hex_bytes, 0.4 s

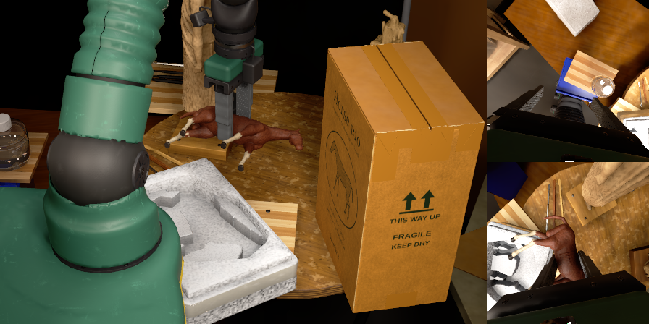R -9 755 1153, 0 100 1, 51 -1 86, 49. L -540 640 1120, 0 100 0, 98 0 19, 110. Base. Camera 893, 0 58 81, 100 -1 0

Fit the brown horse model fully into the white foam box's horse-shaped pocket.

7844A181F7F57EBB75A43800800800800800800000800800800
